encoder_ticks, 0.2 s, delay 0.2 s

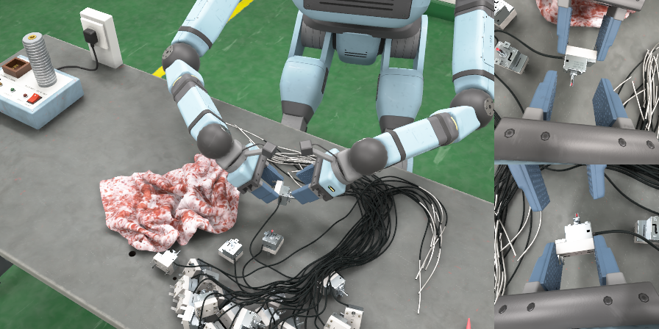R joints 54 22 -49 71 -91 75 -59, 715 -98 77, -2 72 -69, 100 2 -1, 42. L joints 52 7 -42 68 -105 75 -51, 715 -27 97, 2 -75 -67, -100 -3 0, 48. Torso joints 194. Camera 1585 116 1041, -68 -21 -70, -26 97 -4
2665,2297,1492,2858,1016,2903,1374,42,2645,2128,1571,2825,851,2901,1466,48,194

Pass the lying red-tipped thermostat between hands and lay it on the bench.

2614,2289,1512,2843,1034,2850,1369,32,2637,2181,1601,2917,867,2951,1506,48,193
